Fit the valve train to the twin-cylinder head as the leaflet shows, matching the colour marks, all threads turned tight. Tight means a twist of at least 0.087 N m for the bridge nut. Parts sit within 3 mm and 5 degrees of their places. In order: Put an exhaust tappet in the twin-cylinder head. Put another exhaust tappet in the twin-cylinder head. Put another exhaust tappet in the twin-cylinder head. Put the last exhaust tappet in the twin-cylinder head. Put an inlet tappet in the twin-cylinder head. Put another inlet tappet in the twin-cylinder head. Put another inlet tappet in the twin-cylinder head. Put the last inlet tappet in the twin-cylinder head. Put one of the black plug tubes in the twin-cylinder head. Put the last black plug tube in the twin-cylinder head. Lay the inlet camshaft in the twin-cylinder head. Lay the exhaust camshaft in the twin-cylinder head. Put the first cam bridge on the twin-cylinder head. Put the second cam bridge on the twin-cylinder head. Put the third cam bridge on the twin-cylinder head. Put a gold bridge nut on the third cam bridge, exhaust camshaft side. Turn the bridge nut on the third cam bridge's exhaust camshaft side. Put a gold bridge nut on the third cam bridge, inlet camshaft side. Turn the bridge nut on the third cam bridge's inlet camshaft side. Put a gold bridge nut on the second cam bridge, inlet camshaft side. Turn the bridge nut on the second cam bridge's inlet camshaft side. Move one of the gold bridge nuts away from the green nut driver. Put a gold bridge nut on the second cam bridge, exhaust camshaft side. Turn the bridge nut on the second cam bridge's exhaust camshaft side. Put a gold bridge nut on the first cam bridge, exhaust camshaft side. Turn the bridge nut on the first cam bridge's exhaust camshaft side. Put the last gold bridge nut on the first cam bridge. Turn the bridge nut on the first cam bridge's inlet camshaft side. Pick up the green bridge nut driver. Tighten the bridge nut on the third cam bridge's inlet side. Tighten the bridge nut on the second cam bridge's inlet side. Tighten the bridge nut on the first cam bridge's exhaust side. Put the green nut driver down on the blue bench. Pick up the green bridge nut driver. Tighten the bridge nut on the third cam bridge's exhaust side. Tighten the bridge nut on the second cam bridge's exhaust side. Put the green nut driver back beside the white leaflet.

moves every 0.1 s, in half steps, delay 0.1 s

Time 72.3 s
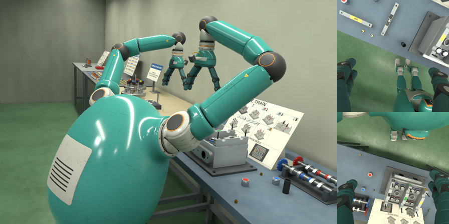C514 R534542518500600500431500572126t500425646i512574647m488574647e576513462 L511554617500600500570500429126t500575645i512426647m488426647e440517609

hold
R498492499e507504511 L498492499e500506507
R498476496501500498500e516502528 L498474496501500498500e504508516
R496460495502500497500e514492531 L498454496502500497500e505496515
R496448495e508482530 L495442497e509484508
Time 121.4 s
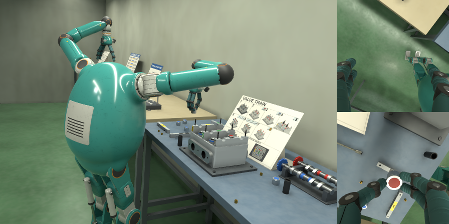C514 R542587637500600500435499424023t500481645i512520646m488520647e562530564 L395535737500600500582500442126t500575645i512426647m488426647e341511699

R550472417500524500500
R549474415497522500500
R549478415497522500500
R552484415500524500500
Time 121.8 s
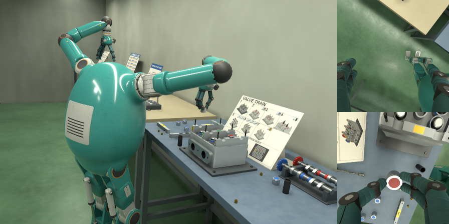C514 R553580619499600499423498437023t500481645i512520646m488520647e555526544 L395535737500600500582500442126t500575645i512426647m488426647e341511699

R552492415500524500500
R552506415498522499500
R548522420498520499500e458496451
R535540441498516499500
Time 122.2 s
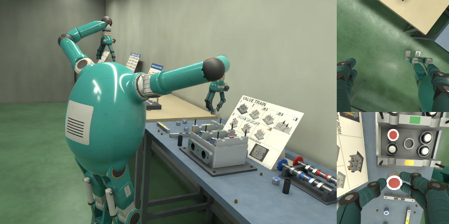C514 R565579600499600499413498451023t500481645i512520646m488520647e544522528 L395535737500600500582500442126t500575645i512426647m488426647e341511699

R523554464498510499500
R513552482
R504538495500502500500
R500520500
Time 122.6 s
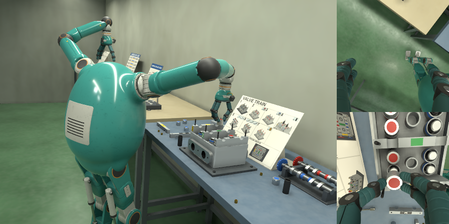C514 R571589590499600498409498459023t500481645i512520646m488520647e539522524 L395535737500600500582500442126t500575645i512426647m488426647e341511699

hold
hold
hold
R500502500
R498506499503500500500
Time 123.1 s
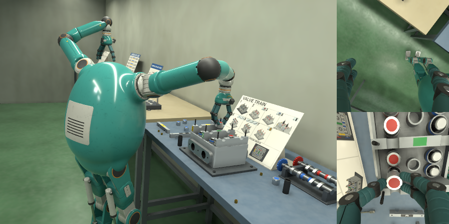C514 R571592590499600498409498459023t500481645i512520646m488520647e540522524 L395535737500600500582500442126t500575645i512426647m488426647e341511699

R498510499
R497510497503500500500
R497510500
R500510500
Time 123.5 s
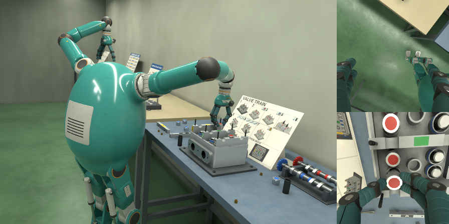C514 R570594590499600500409499459023t500481645i512520646m488520647e539522523 L395535737500600500582500442126t500575645i512426647m488426647e341511699

R500512500
R500512500
R501510498
R501508498
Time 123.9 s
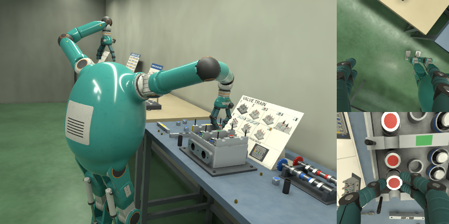C514 R570597590499600501409499459023t500481645i512520646m488520647e539522523 L395535737500600500582500442126t500575645i512426647m488426647e341511699

R502506501
hold
R500500503
R499500502
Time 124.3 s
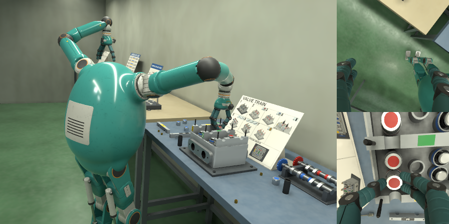C514 R570598590499600500409499459023t500481645i512520646m488520647e539522524 L395535737500600500582500442126t500575645i512426647m488426647e341511699

hold
R498502499
hold
R500500497
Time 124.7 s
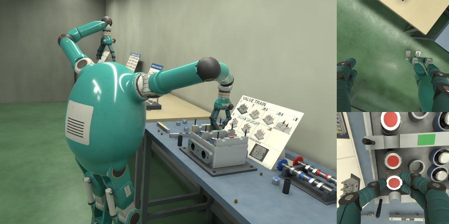C514 R570598590499600501409499459023t500481645i512520646m488521647e539522524 L395535737500600500582500442126t500575645i512426647m488426647e341511699

R501500498
hold
R502502501
R502502501
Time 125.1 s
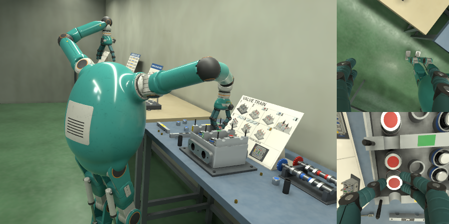C514 R570598590499600501409499459023t500481645i512520646m488521647e539522523 L395535737500600500582500442126t500575645i512426647m488426647e341511699

R500506500t500505499m500494498
R500508500
R499510502
R499510502
